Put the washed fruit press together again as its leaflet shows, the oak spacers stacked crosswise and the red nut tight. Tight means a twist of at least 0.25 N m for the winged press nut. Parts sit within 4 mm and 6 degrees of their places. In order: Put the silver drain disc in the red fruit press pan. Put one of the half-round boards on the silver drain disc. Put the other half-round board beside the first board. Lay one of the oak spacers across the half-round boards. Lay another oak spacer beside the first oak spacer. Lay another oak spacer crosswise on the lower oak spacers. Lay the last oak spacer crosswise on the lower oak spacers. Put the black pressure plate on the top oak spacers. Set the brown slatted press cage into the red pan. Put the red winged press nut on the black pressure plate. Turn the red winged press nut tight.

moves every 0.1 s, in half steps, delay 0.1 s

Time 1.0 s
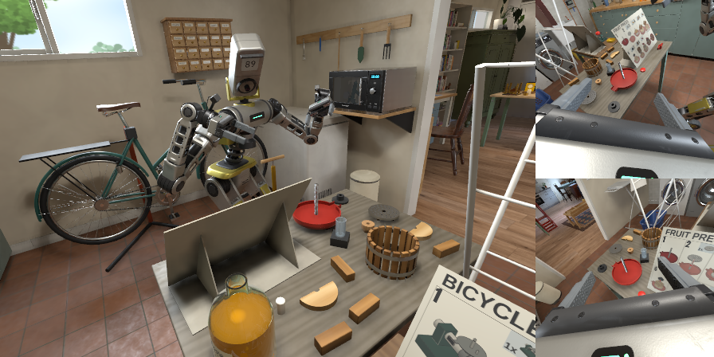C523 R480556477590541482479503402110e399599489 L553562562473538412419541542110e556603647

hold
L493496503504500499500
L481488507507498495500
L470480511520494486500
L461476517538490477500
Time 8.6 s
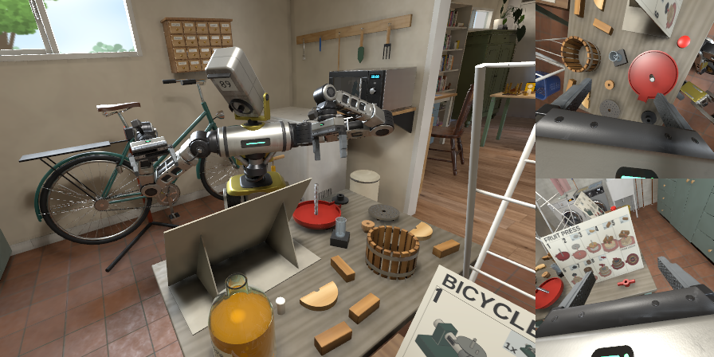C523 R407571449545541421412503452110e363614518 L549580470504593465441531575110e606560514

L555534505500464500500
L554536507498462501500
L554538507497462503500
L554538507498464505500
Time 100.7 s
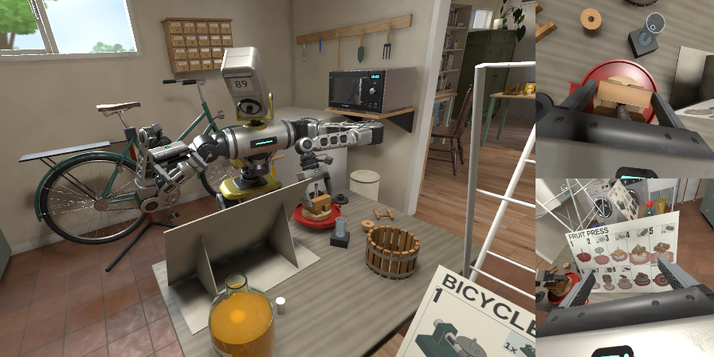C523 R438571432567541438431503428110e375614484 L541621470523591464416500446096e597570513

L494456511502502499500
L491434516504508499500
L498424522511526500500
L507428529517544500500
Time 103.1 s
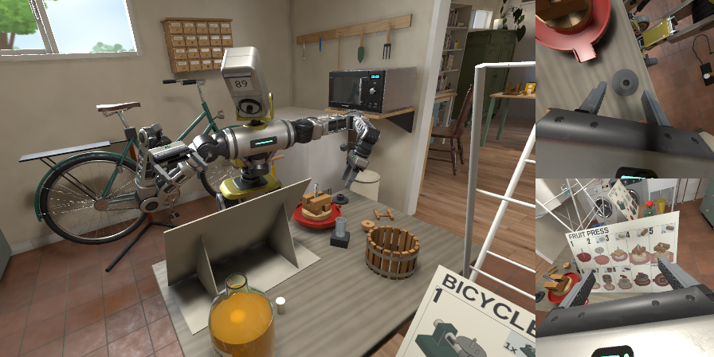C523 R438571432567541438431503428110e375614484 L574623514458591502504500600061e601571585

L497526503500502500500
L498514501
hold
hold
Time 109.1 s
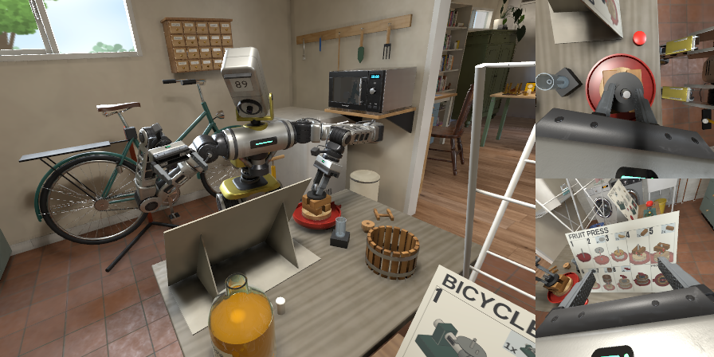C523 R437571432567541438431503428110e375614484 L537613476459590486470501595048e607575536

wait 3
L503492501
L505480502
L511458502e501476504
L520440501501498497500
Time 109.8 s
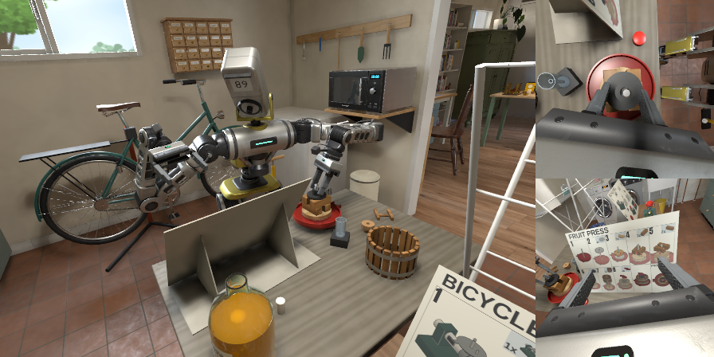C523 R438571432567541438431503428110e375614484 L537611476459590486470501595050e607574537

L537444484502488493500
L549460466500480489500
L551476459501472485500
L547486461500468483500
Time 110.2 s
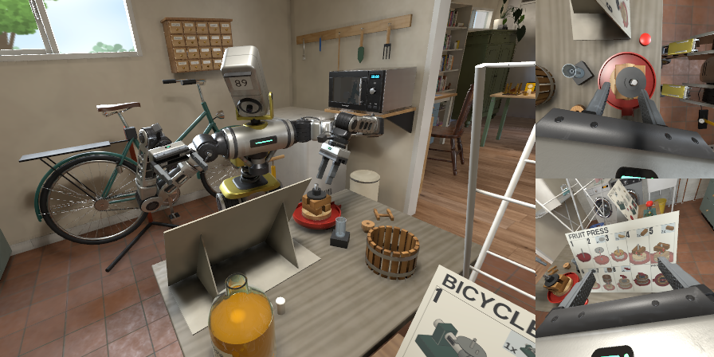C523 R437571432567541438431503428110e375614485 L544600473465592484463502593050e607569537

L545494460497466482500
L545496460495466482497
L543498460494466485500
L543500460495464487500
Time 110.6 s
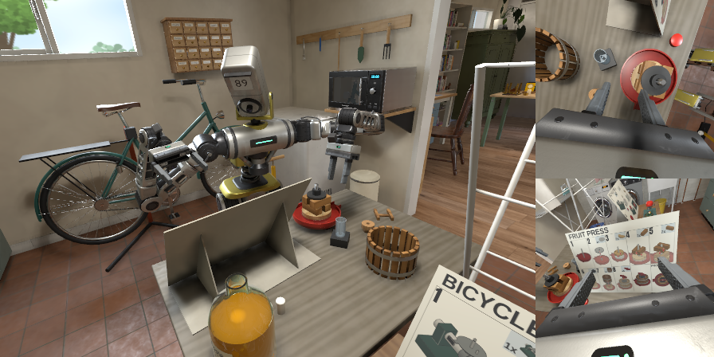C523 R438571432567541438431503428110e375614484 L554598464481595476442509581047e606565533

L542500458493464488500
L542500458492464490500e493486488
L546504457493464494500
L545504455493462498497
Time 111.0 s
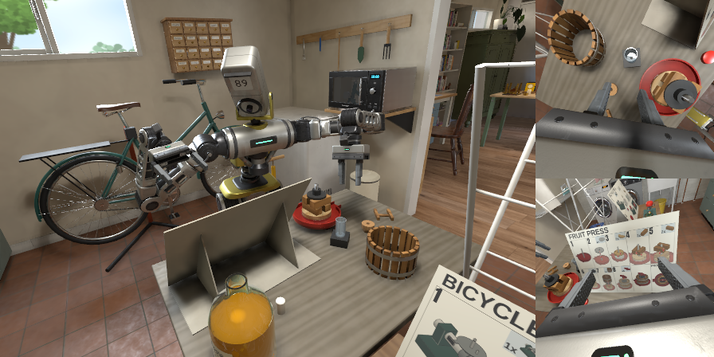C523 R438571432567541438431503428110e375614484 L563598456497595469424518563047e605563531

L543504456494462502500
L543506456495462504500
L542508454495464508500
L543510456495464510500
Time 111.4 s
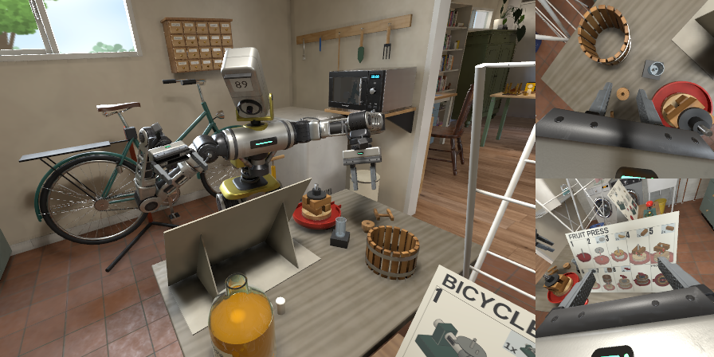C523 R437571432567541438431503428110e375614484 L573599446505594466410519538044e603563527

L541512456498464511500
L539512455499464513497
L539514455497466514500
L539514457496464512500
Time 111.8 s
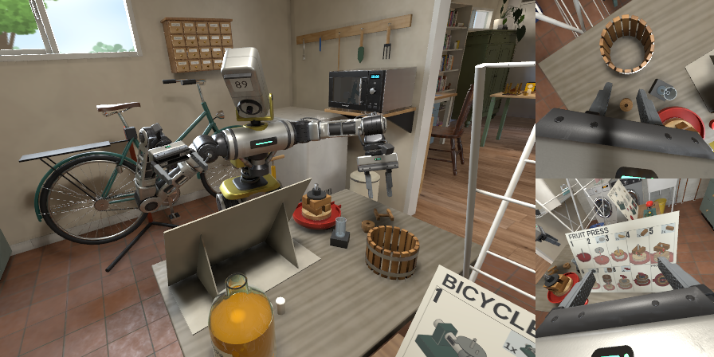C523 R437571432567541438431503428110e375614484 L581601436506594466401511512042e602565522

L541516456497464510500
L542522454497464508500
L545532449496468506500
L542540448495472504500
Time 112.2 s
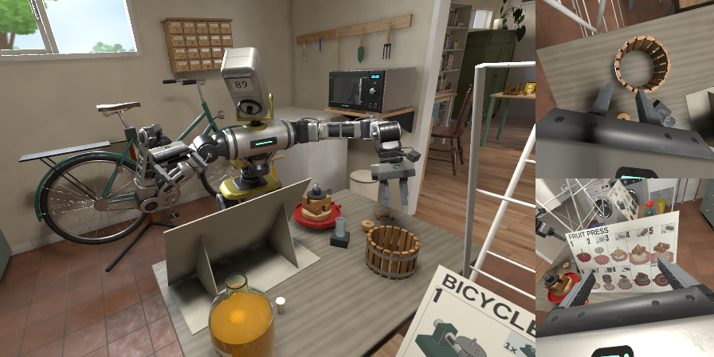C523 R437571432567541438431503428110e375614484 L590605427508594465401503486041e599567516

L530542461496484501500
L516536479498494501500
L505524492
L502514495
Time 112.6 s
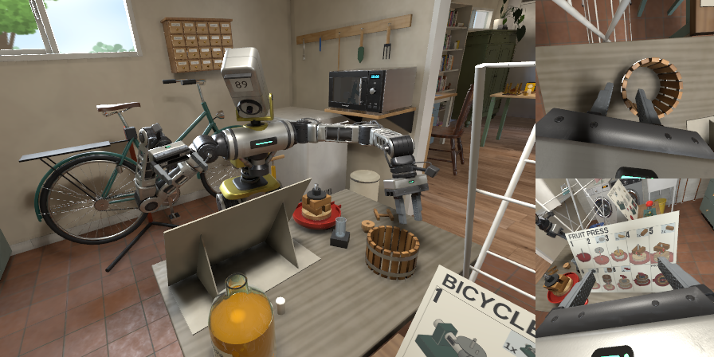C523 R438571432567541438431503428110e375614484 L597614419510593465404500473041e595571510

hold
hold
hold
L499512498
L500526496498498501500
